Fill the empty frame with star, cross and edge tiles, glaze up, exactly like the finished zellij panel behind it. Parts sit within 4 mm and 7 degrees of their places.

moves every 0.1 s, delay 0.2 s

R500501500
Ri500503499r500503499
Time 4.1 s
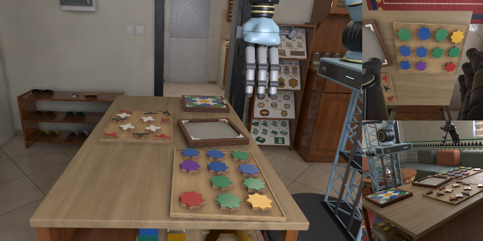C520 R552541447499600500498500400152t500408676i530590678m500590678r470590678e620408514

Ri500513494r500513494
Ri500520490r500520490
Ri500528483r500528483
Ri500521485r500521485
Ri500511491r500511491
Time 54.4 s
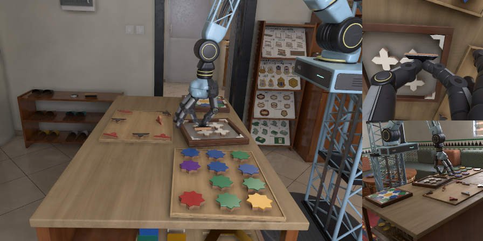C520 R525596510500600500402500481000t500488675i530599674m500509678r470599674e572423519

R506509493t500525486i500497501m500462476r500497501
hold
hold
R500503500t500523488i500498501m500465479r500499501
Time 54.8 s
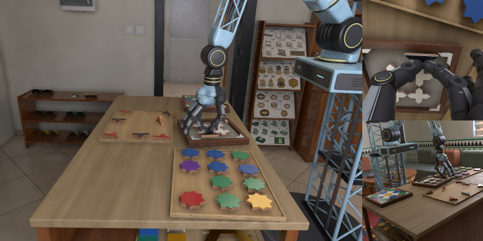C520 R530600504500600500402500480000t500488676i530596675m500509678r470596675e572425514

R500505499t500518492m500473485r500498501
R500506499t500514494m500478489
R500507500t500511495m500482491
R500508500t500509496m500485493
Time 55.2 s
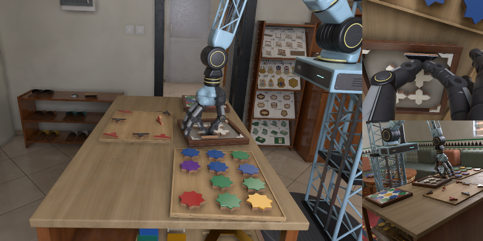C520 R530601504500600500402500480000t500488676i530595676m500509678r470594676e571426514

R500508500t500508496m500487494r500501500
R500508500t500507497m500489495
R500508500t500506497m500490495
Rm500491496
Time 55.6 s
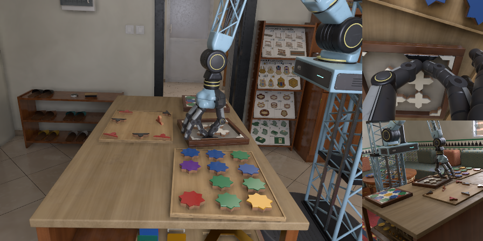C520 R530604504500600500402500480000t500488676i530594676m500509678r470594676e569428514

Rt500505498
hold
Ri500501499m500492497r500501500
Ri500502499r500502499
Rt500501499i500509496m500497498r500508496
Rt500494500i500520489m500506500r500517490
Rt500490500i500526483m500512500r500522486
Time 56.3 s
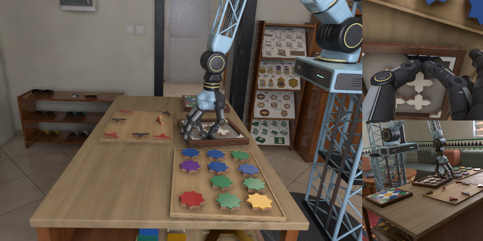C520 R530605504500600500402500480000t500488676i530595676m500509678r470596676e568429513

Rt500489501i500521485
Rt500489501r500513490
Rt500493501r500508493
Rt500498500
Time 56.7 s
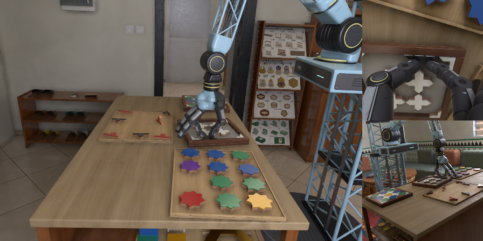C520 R530605504500600500402500480013t500481675i530620661m500518678r470617663e568429513

Rt500501500
R500500500
R500498500
R501494500
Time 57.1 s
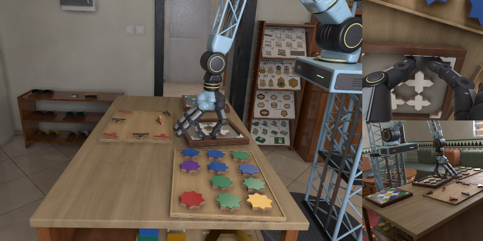C520 R530605504500600500402500480022t500476676i530624657m500520678r470624657e568429513

R500491501
R494488501500501500500
R487486502500503500500
R475487503500506500500
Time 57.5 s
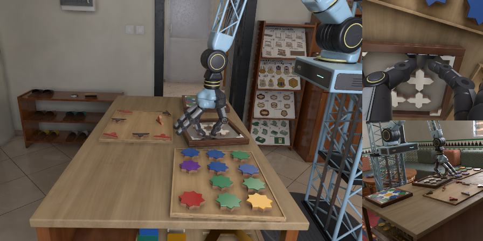C520 R530603504500600500402500480020t500477676i530624657m500520678r470624657e570427514

R464490504500509500500
R453496505500510499500
R447500506500510500500
R444503506500510500500
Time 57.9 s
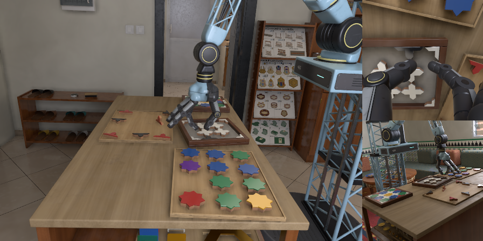C520 R520597505500600500401500488020t500477676i530624657m500520678r470624656e571426515

R445506505500510500500
R450509505500509501500
R457512505500509501500
R470514504500507501500
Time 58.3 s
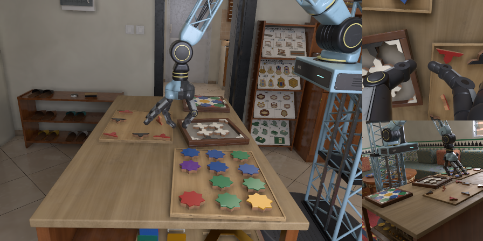C520 R498598507501600500400501503020t500477676i530625657m500520678r470624656e563435515

R481515502500505501500
R492510501
hold
hold
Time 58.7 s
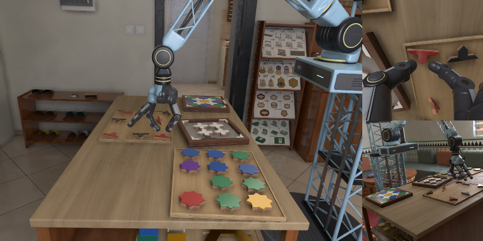C520 R484603509501600500401501514020t500477676i530625657m500521678r470624656e556445515

hold
R501505499t500502500m500499500
R501508498t500505500m500495500
R501509498
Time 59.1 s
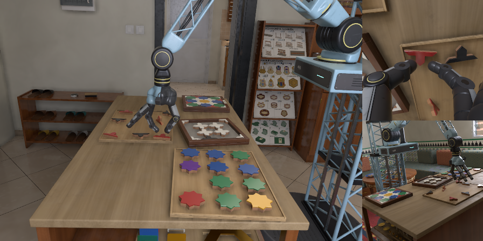C520 R484604509500600500401500514020t500477676i530625657m500521678r470624656e555446515

R500506499t500505500m500495500
Rt500505500m500495500
R500502500t500505500m500495500
Rt500505500m500495500
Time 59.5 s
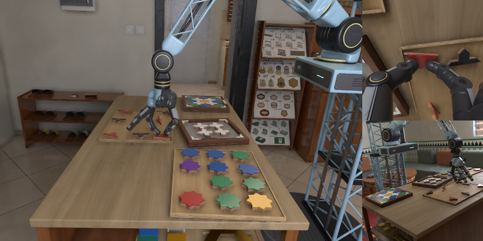C520 R484606508500600500401500514011t500481676i530625657m500516678r470624656e554447514

Rt500505500m500499500
Rt500506500
Rt500506499m500500499
Rt500505497i500499501m500490496r500499501
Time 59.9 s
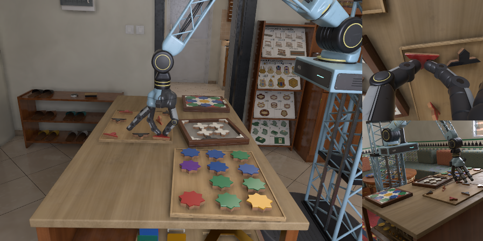C520 R484606508500600500401500514004t500486676i530625657m500513679r470624656e554447514

Rt500505497i500497502m500488496r500498502
R500502500t500504498i500496503r500497503
Rt500505498i500496504m500489496r500496504
R501501500i500493505m500489495r500495504
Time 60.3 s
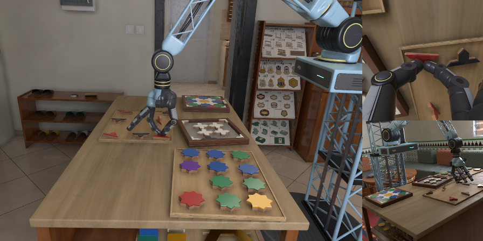C520 R484606508500600500401500514000t500489675i530622659m500510677r470623658e554447514

Rt500507497i500493506m500488495r500493505
R500499500m500487494r500493506
R500497500t500508496i500496503m500485493r500495504
R500493500t500509496i500499500m500484493r500495504
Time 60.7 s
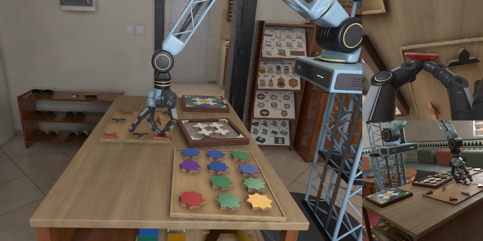C520 R484606508500600500401500514000t500489675i530616664m500510677r470617663e555447514

R501490500t500510495m500483492r500498502
R505486500t500511495i500498501m500482492r500497502
R512484500500498500500i500496503m500481491r500499500
R523485500500496500500t500512494i500495503m500480490r500501499
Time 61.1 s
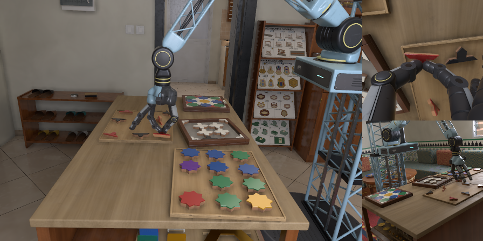C520 R484602508500600500401500514000t500489675i530613666m500509677r470613667e556445514

R533487500500494500500t500513494i500496503m500479490r500498501
R543492500500493500500t500514494i500497502m500478489r500496503
R548496499500493499500t500514493i500497502m500477488
R551498499500493499500
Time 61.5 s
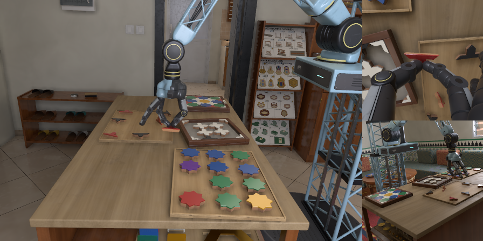C520 R495596508499600500400500508000t500489675i530608669m500509678r470611668e562436515

R550499500501493499500t500516492i500497501m500475486
R551499500500493500500
R550499499500493499500t500518491i500498501m500473485r500499500
R551501500500493499500
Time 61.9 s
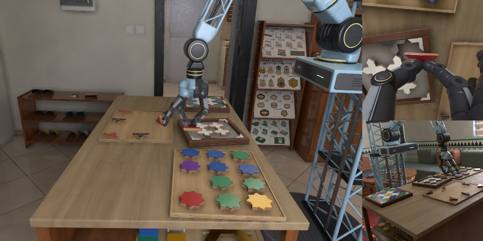C520 R516595508499600500400500497000t500488675i530605671m500509678r470607670e570427516

R549503500500493499500t500519490i500498502m500471483r500498501
R545506500500493499500i500497502m500470483r500495502
R539509500500493499500t500520490i500497502m500469482r500495503
R528513499500495499500t500521489i500497501m500468481r500495503
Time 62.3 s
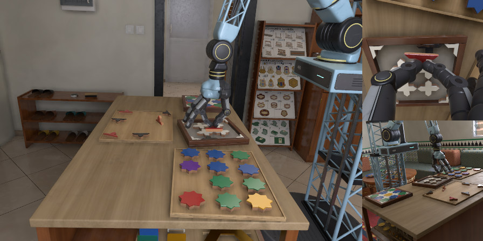C520 R537595508499600500401499487000t500488675i530603672m500509678r470606671e576420516

R517514499500497499500
R508509500t500522488i500497501m500466479r500497501
R503504501
Rt500524487i500498501m500465478r500497501
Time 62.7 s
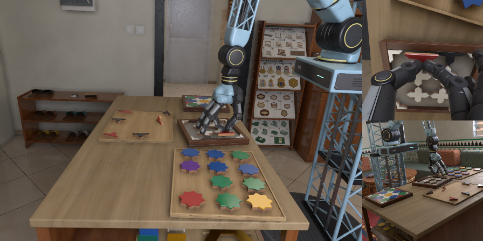C520 R547600507500600500402500480000t500488675i530599674m500509678r470600674e576420515

Ri500497501m500464477
Rt500522488i500497502m500466479r500497501
R500502501t500517492i500497502m500474486r500497502
R501504502t500513494m500480490
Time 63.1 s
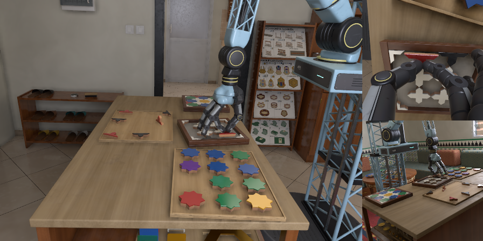C520 R547600508501600500402501480000t500488675i530596675m500509678r470597675e576421515

R500506502500499501500t500511495m500483492
R500507501t500509496m500486493r500499500
R501508500t500507497m500488495
R500508500t500506497m500490495
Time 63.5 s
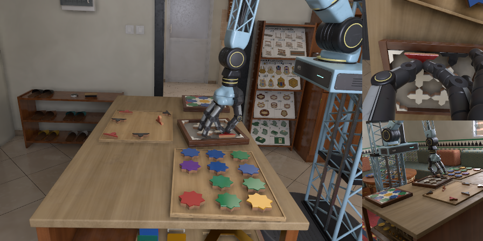C520 R547602508500600500402500480000t500488675i530594677m500509678r470595677e575422515

R500508500m500491496
R500508500t500505498m500492496
hold
Rt500504498i500501499m500493497r500501500
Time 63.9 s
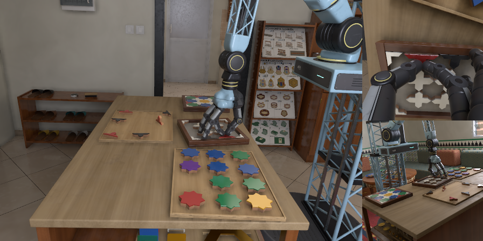C520 R548605508500600500402500480000t500488675i530594677m500509678r470594676e573424515

hold
Ri500502499r500502499
Ri500503499m500494498r500502499
Rt500500499i500509496m500498498r500509495
Rt500494500i500518489m500506500r500517491
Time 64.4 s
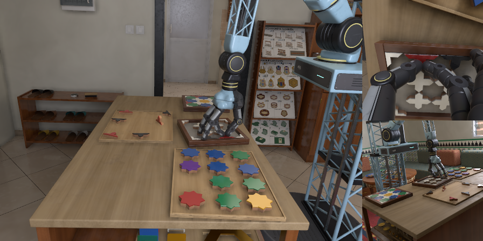C520 R548605508500600500402500480000t500488675i530596676m500509677r470595676e572424514

Rt500489501i500520488m500511501r500526483
Rt500488501i500518488m500511501r500518487
Rt500489502i500513490r500512490
Rt500495500
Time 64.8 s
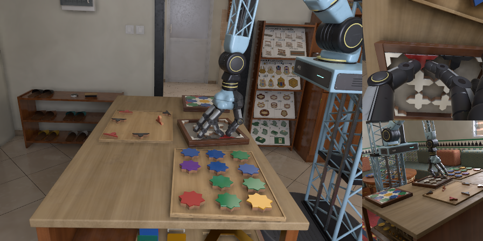C520 R548605508500600500402500480011t500482675i530615665m500516678r470617664e572425514

Rt500499500
Rt500501500
R500500501
R500498501
R500495500
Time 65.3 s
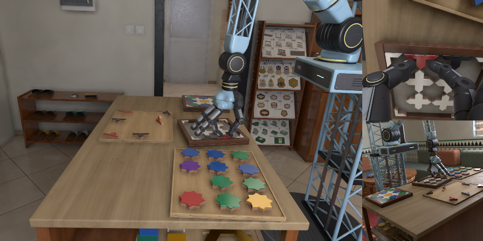C520 R548605508500600500402500480022t500476676i530624657m500521678r470624657e572425514

R499491500
R495487500500501500500
R488486500500503500500
R476487500500505499500
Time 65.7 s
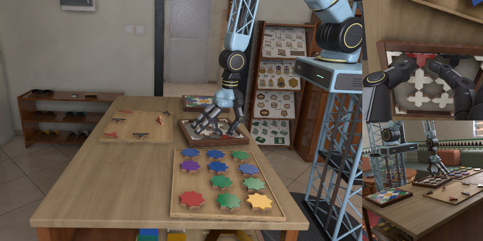C520 R547603508500600500402500480021t500477676i530625657m500521678r470624657e574423515

R463490500500507500500
R454495501500508500500
R449499500500508500500
R445501500500507500500
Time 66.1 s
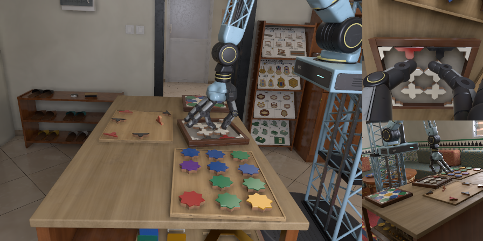C520 R538597508500600500401500486021t500477676i530625657m500521678r470624657e576420516

R445502500500507500500e487515495
R446501500500507501500e486516494
R446501499500508501500
R446502501500508501500
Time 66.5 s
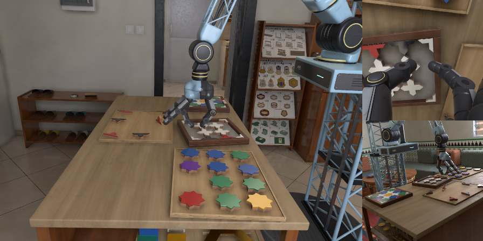C520 R516597508501600500400501497021t500477676i530625657m500521678r470625657e569427516

R446503501500508501500
R446502501500507501500
R446501500500507501500
R446502500500508501500
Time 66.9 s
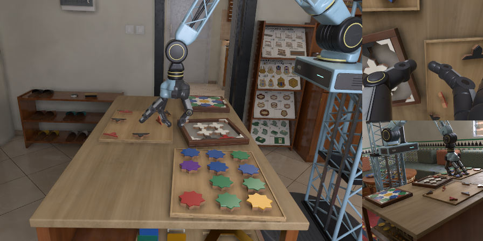C520 R493597508501600500400501509021t500477676i530625657m500521678r470625657e562436514

R446502500500508501500
R445502500500508501500
R445502501500507501500
R446504501500507501500
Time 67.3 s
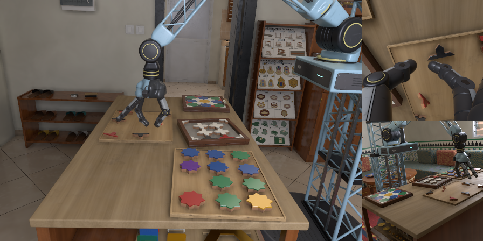C520 R471597508501600500402501520021t500477676i530625657m500521678r470625657e553449513

R447505501500508501500
R451509501500508501500
R458512500500507501500
R471515500499505502500
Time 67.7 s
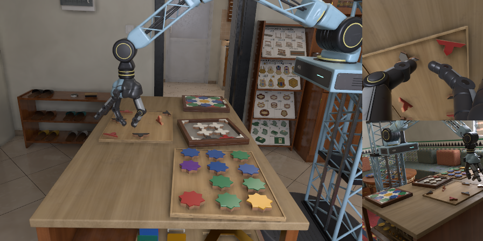C520 R448598508501600500405501531021t500477676i530625657m500521678r470625657e545468514

R482515500499503502500
R491509501
R497504500500501501500
hold
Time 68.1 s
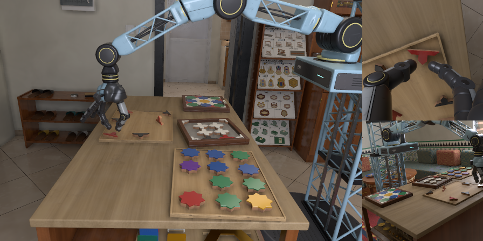C520 R435603508501600500408501538021t500477676i530625657m500521678r470625657e539486516

hold
R500505499t500502500m500499500
R501508498t500505500m500496500
R501509499t500505500
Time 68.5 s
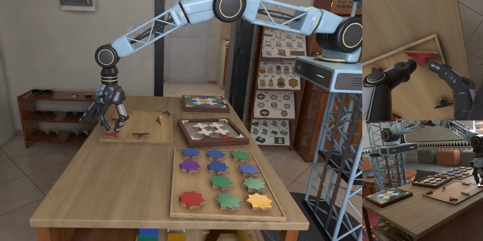C520 R434604508500600500408500539021t500477676i530625657m500521678r470625657e539487516

R500506500t500505500m500495500
Rt500505500m500495500
R500502500t500500499m500495500
Rt500499500m500495500
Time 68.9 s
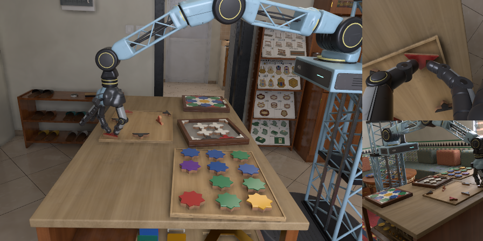C520 R434606508500600500408500539013t500481676i530625657m500517678r470625657e538489516

Rt500504499m500494498r500500501
Rt500506498i500498502m500494497r500497503
Rt500507498i500497503r500495505
Rt500505499m500495498r500496503
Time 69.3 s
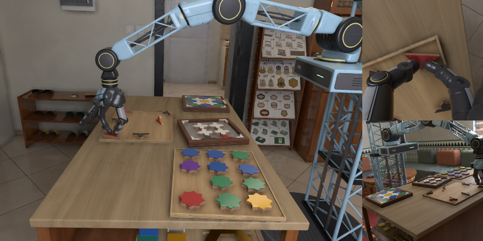C520 R434606508500600500408500539007t500483676i530625657m500513678r470625656e538489516

Rt500504499i500497502m500495498
R500502500i500497502m500493497r500499501
R500501500t500503499i500497502m500492497r500495504
Rt500503499i500494504m500491497
